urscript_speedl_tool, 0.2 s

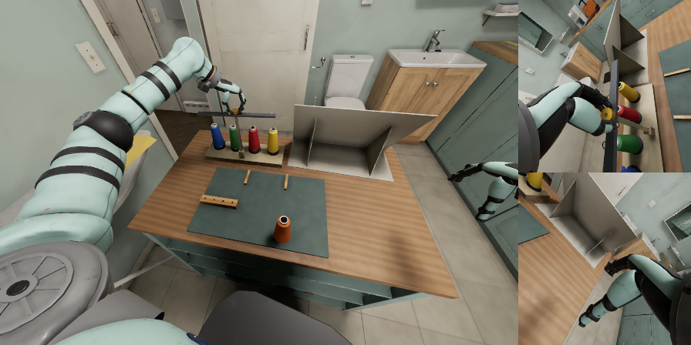R 424 326 207, 0 100 0, 21 0 98, 81, tips 13 -10 103, 18 89 104, 3 90 105. L -101 307 574, -1 100 0, -89 -1 -46, 23, tips 14 -23 104, 20 -57 105, 5 -60 105. Base. Camera 559, -4 74 67, 100 5 0

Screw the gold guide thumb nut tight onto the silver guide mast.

speedl(in_tool([0.002, -0.001, -0.001, 0.00, 0.00, 0.00]), a=5) # right
rq_move(0) # right
set_thumb([0.000, 0.000, 0.000]) # right
set_index([0.000, 0.000, 0.000]) # right
set_middle([0.000, 0.000, 0.000]) # right
speedl(in_tool([0.001, 0.004, 0.002, -0.02, 0.01, -2.00]), a=5) # left
rq_move(163) # left
set_thumb([0.000, 0.006, 0.000]) # left
set_index([0.000, -0.007, 0.000]) # left
set_middle([0.000, 0.000, 0.000]) # left
set_base([0.000, 0.000, 0.00])
